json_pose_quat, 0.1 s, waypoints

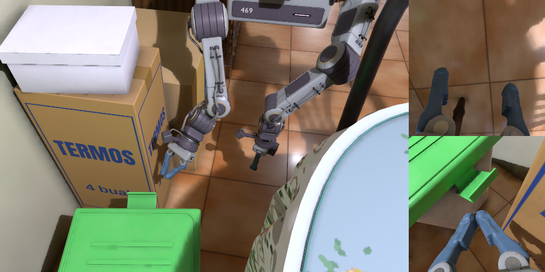R 518 -244 348, 67 -45 -59, -52 -85 6, 0. L 308 16 197, 3 -7 -100, -92 38 -5, 72. Camera 1021 -39 1144, -63 -12 -77, -18 98 -1
{"right": {"position": [0.518, -0.244, 0.348], "rotation": [0.148, 0.863, -0.226, 0.426], "gripper": 0.000}, "left": {"position": [0.308, 0.016, 0.197], "rotation": [0.007, 0.556, -0.830, 0.035], "gripper": 0.072}}

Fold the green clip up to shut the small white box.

{"right": {"position": [0.530, -0.254, 0.319]}}
